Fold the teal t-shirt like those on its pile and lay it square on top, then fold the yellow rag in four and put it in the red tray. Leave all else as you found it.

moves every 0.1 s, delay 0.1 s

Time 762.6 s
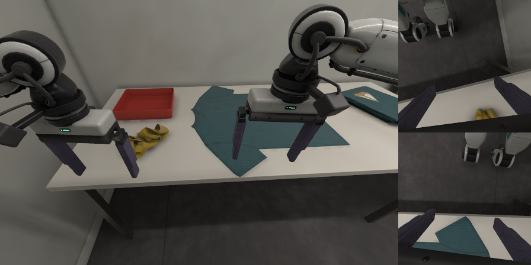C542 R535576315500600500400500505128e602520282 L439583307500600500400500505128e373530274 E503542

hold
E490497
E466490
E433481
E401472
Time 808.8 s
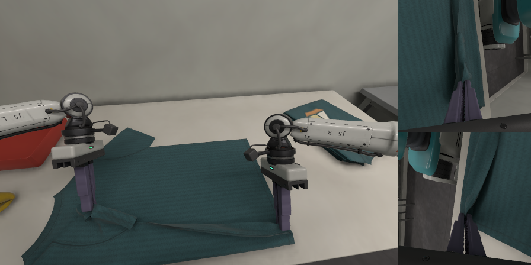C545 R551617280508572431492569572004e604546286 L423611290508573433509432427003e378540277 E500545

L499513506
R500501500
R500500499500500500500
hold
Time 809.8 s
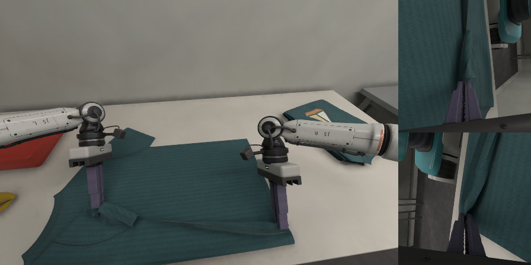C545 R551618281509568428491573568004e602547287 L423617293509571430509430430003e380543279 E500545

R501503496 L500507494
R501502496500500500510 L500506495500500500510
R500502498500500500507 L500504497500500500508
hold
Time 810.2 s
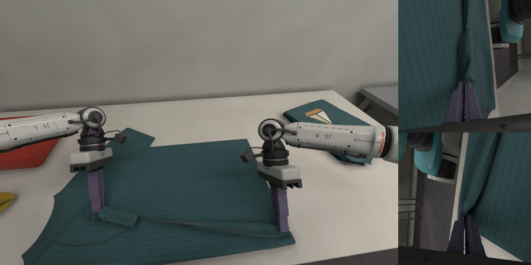C545 R551619279509568428492573568014e603548287 L423619290509571430509429430003e380544279 E500545

L500500501
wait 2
R500500500500500500511 L500500500500500500511
R500500501 L500500501
R500500503 L500500502
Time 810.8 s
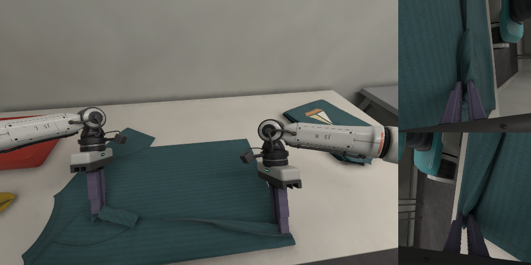C545 R551620279509568428492573568011e602548287 L423619291509571430509429430011e380544279 E500545

R499500507504500500500 L499500506503500500500
R499500510507500501500 L499501510506500501500
R499500514509500501500 L498500514508500501500
R498500518509500501500 L498500518508500501500
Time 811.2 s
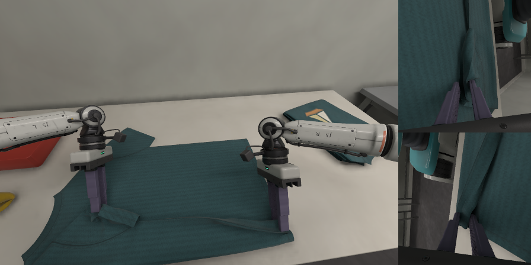C545 R551620283508573432491568573022e603546286 L422619294508575434509434426022e380542279 E500545

R497499520509500501500 L498500520507500501500
R497498521510500501503 L498499521508500501500
R497496523510500501500 L497496523510500501503
R497493525511500502500e502488500 L497493525511500501505
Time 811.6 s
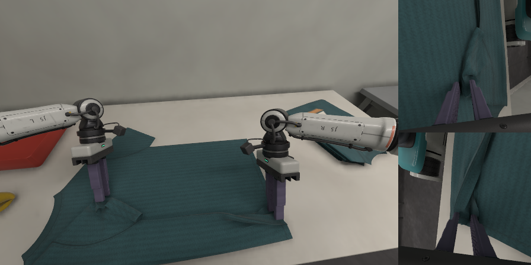C545 R550619291507582444490557582025e603543287 L421619303507582444510443418022e380540279 E500545

R497489526512500502500 L497490526511500501500
R498488526512500501505 L497488526511500501507e499487500
R497490522511500501500 L498490522511500502500
R498493516510500501500 L498493516511500502500
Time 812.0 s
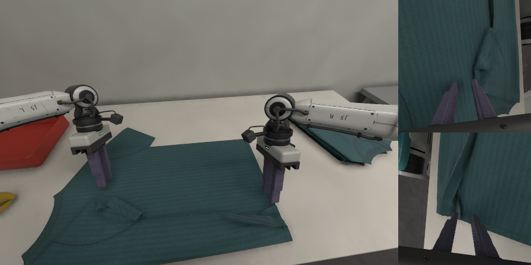C545 R548614303505591459489541590030e604538286 L420614314505591458511458410030e379536279 E500545

R499496508506500501500 L499496508507500501500
hold
R500500500
R500500500500500500500
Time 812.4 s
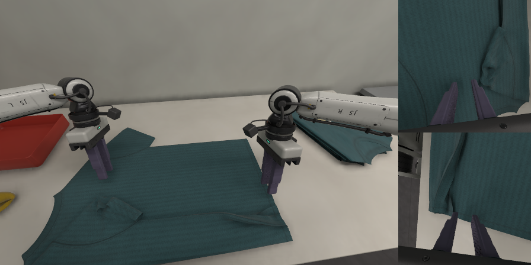C545 R548613306504594466488535593030e605537286 L420613317504594466512466407030e378535278 E500545

R500500499500500500497 L500500499500499500504
R501499497501500500500 L501500497502493502500
R501499493501500500494 L502499494503487504508
R502497488 L504498489504484505500
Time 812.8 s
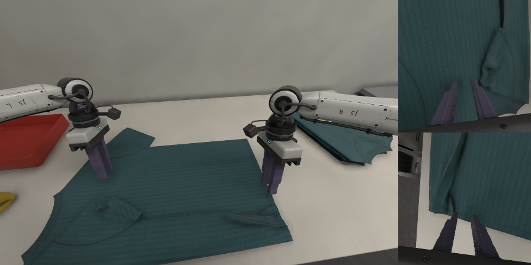C545 R548613304504594467488534593030e607537285 L420613316504595469522469408038e376534275 E500545

R503497483501500500491 L506497484504483505504
R504496480 L507497480504483505500
R504496477501501500496 L507497477504483505504
R504496476 L507497476503483504500
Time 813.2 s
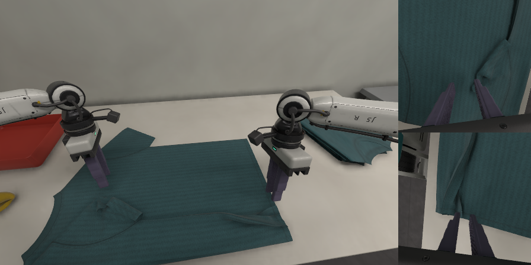C545 R550611297504595468488532594017e612536280 L422612309504597475544476414046e371533268 E500545

R504496476500500500497 L507497475503483504504
R503497478 L507497477503483505500
R503498480500500500500 L506498479503483505500
R503500482501500501500e507498490 L505500480504484504500
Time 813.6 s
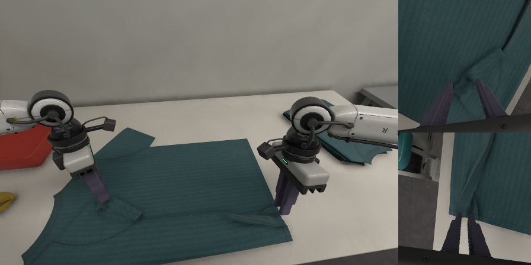C545 R551610286504595469489531594014e616536275 L426610297502598482569486429050e367533262 E500545

R503502483e508496490 L504502480504484502504
R503504483501500500500e507499490 L504504480504483501500
R502506483501500500497 L504506480504483502503
R502508484501500500500 L504507480503483502500
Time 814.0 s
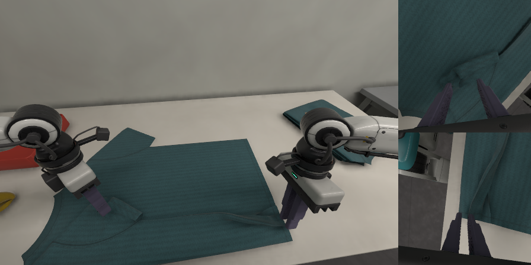C545 R553611280503596471489529595014e620536270 L427612290503599489583492445057e364534255 E500545

R503509484501500500496 L504508481503483501500
R502509486501500500500 L503509484504483502503
R502509489501500500500 L503509487504483502505
R501509492501500500500 L502509491504483502500
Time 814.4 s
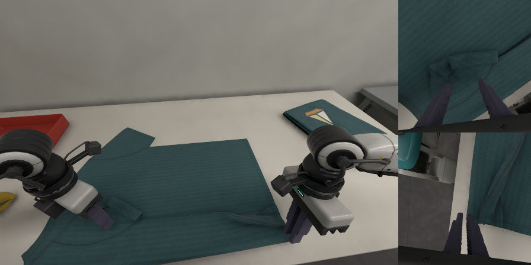C545 R553615273503596473489527596010e622538267 L429615282502600496595497468062e362535251 E500545

R500509495502500500500 L501509494504485502500e500500500
R500509500502500500500 L501510497502491501500
R500509503503500501500 L501511501
R499508506503500501500 L500511502
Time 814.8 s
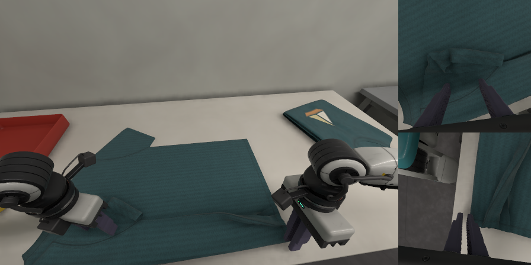C545 R554619272503597476489525596010e622539266 L430620280500600500599500486062e362536251 E500545

R499507507503500500500 L500508503500500500500
R499505510504500500500 L500505505
R499504512505500501500 L501502508
R499503515505500501500 L501500512
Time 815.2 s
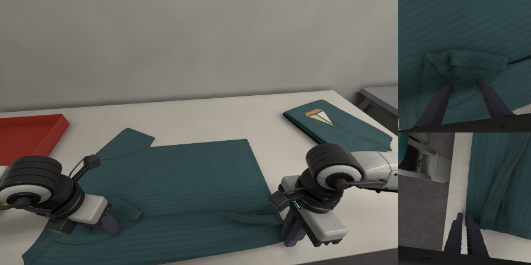C545 R553622275502598481488519597010e622540266 L430623282500600500599500486062e363537253 E500545

R498502517505500501500 L501500515
R498501518504500500500 L502500518
R498501517503500500500 L502500521
R498501518503500500500 L502500524
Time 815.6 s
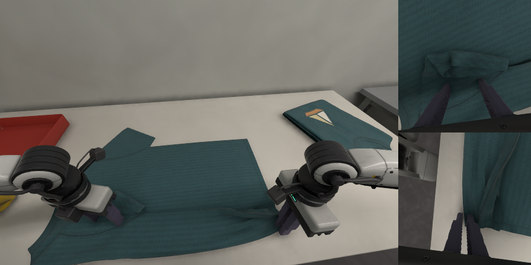C545 R552623283502599487488513598010e621540268 L430623289500600500599500486062e365537258 E500545

R498500518503500501500 L502500525
R498500519504500501500 L502501526
R498500518 L502501525
R498500511502500500500 L501500515
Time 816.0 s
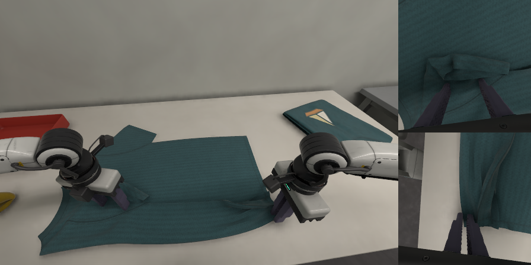C545 R552623291501600492488508599010e619540270 L431623300500600499599500486062e369537265 E500545

R499500503501500500497 L500500505
Le500495501
hold
hold
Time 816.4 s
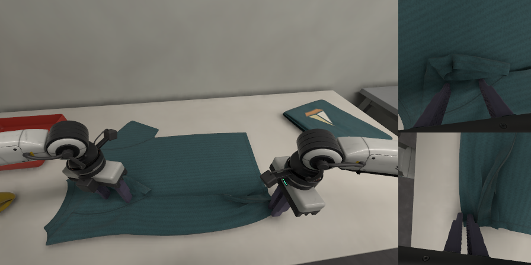C545 R551623292501600493488507599003e619540270 L431623302500600500599500486062e369536266 E500545

R500500500500500500506
hold
hold
hold
R500501499 L500501498
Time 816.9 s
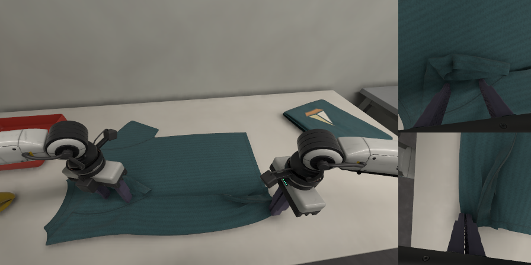C545 R551623292501600493488507599008e619540270 L431623302500600500599500486062e369536265 E500545

R501501497 L499501496
R501501493499500500500 L499501491
R501500490e501497498 L499500487
R502500485498500500500 L499500483
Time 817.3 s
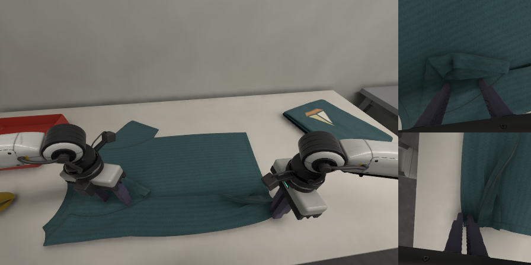C545 R552623289501600492488508599008e620540269 L431623299500600500599500486062e368536263 E500545

R503500482498500500500 L499500479
R503501479498500499500 L499501477
R503500478498500499500 L499501476
R503500480498500500500 L499501477
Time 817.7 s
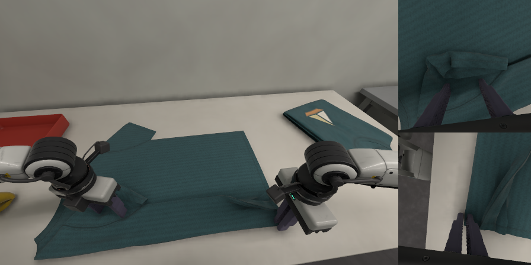C545 R553623281501599489488511599008e622540266 L431623289500600500599500486062e365537258 E500545

R503500482498500500500 L499500479
R502500486498500500500 L499500485
R501500491498500500500 L499501490
R501500495
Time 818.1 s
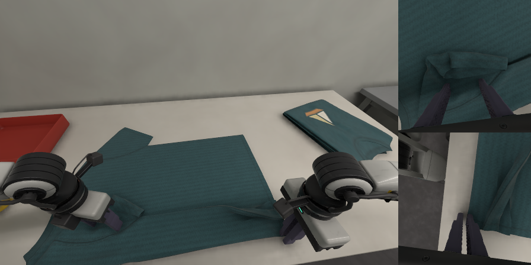C545 R554623275501599487488513598008e624541263 L430623282500600500599500486062e363537254 E500545

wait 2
L500500500
hold
R499500500
R498498500 L500499500
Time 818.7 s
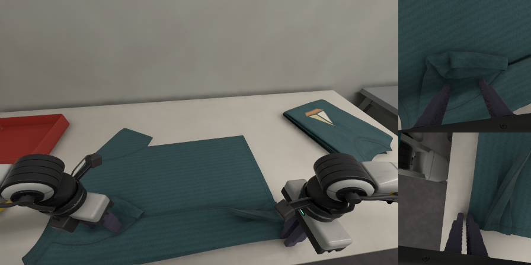C545 R554623274501599486488514598008e624541263 L430623282500600500599500486062e363537254 E500545

R497495500 L500497500
R496493501 L500496500
R496493502 L500496501
R497496505501500500500 L500497505
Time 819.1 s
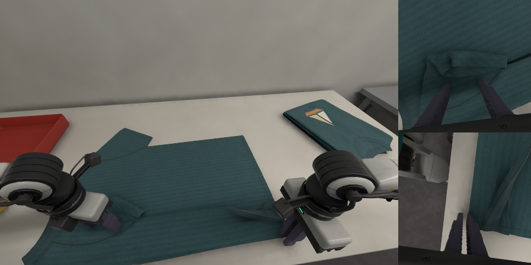C545 R552620275501599487488514598008e623540265 L430621282500600500599500486062e363537253 E500545

R497499509503500500500 L500499509
R497501514504500500500 L500500514
R497501518503500500500 L499500518
R497501521503500501500 L499500521
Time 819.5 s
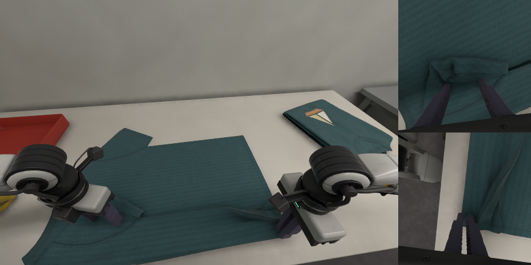C545 R551620280501600491488509599008e622540267 L430621288500600500599500486062e364536256 E500545

R497501522504500501500e496496506 L500500522
R498501521504500500500 L500500521
R498500519504500500500 L499500520
R498500514504500501500 L499501515
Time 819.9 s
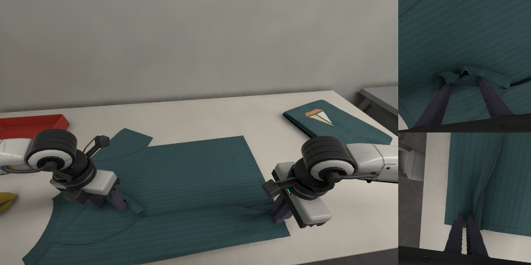C545 R550621289501600496488504599008e620539270 L430621297500600499599500486062e367536261 E500545

R499500510504500501500 L500500509
R499500505 L500500504
hold
R500500500
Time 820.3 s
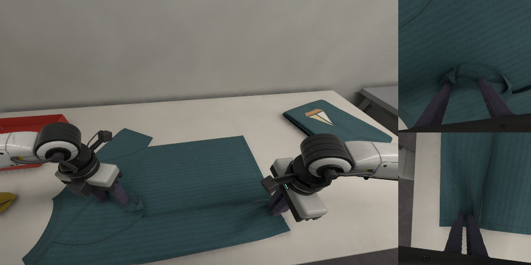C545 R549621292500600500488500599008e620539270 L430622300500600500599500486062e367536262 E500545

hold
hold
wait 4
R500500501 L500500502
R499500503 L500500504
